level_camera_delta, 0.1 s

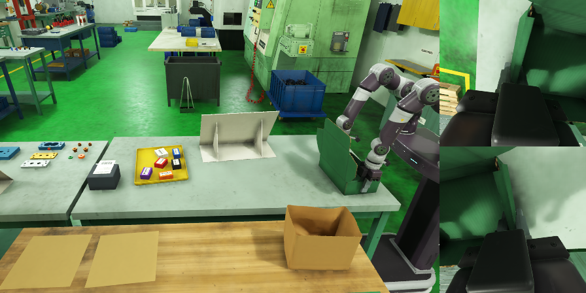R 640 813 1316, -1 100 -1, -17 1 99, 17. L 683 814 1072, -8 100 -1, -16 0 99, 13. Base. Camera 1695, 1 49 87, 100 -2 0

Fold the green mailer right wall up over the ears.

R498501504501499499492 L500501500500500500494 B500500500
